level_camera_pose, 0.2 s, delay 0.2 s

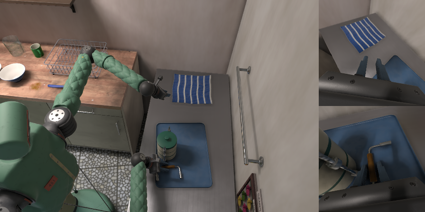R 21 1404 629, 76 64 9, 10 2 -99, 30. L 30 1176 1030, 56 71 43, 60 0 -80, 24. Camera 1427, -1 78 62, 100 2 0
R505851407576564509510502401030 L508794507556571543560500420024

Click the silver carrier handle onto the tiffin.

R505851407576564509511502401000
